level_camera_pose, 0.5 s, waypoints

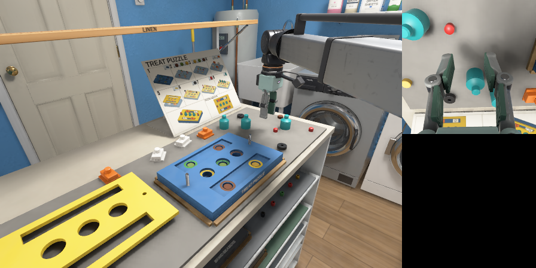R 221 296 716, -1 100 0, -71 -1 -71, 39. Camera 387, -2 46 89, 100 4 0
R555574429499600500429499429039

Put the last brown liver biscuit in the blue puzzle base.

R579582459499600500429500430040
